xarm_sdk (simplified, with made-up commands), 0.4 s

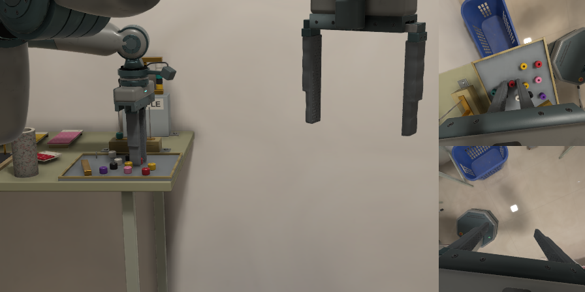R 389 -459 1037, 0 0 -100, 0 -100 0, 128. L 672 220 820, 0 0 -100, -92 -39 0, 26. Camera -477 -885 1244, 77 59 -25, 60 -80 -2
right.set_servo_cartesian([388.8, -459.3, 1036.6, -179.9, 0.1, 0.1])
right.set_gripper_position(850)
left.set_servo_cartesian([672.4, 220.4, 820.0, 179.9, 0.0, -67.0])
left.set_gripper_position(172)

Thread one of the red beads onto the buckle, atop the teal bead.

right.set_servo_cartesian([388.8, -459.6, 1036.4, -179.8, 0.1, 0.0])
left.set_servo_cartesian([672.4, 220.1, 819.7, 179.9, 0.0, -67.0])
left.set_gripper_position(72)
